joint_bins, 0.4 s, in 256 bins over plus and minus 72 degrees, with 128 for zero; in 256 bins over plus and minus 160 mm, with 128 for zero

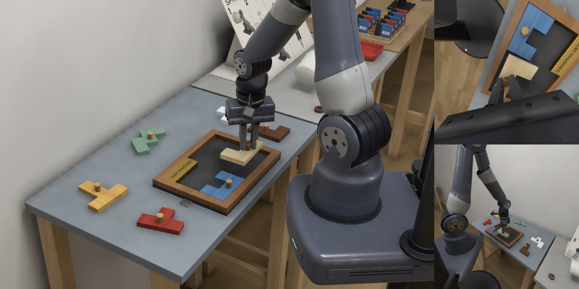R joints 53 26 120 0 34 30, 236 -236 88, 0 -1 -100, 99 12 0, 14. Torso joints 550. Base. Camera 409 981 887, -7 -83 -55, -100 7 1

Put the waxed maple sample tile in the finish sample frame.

128 136 131 128 118 131 1 128 128 128 128
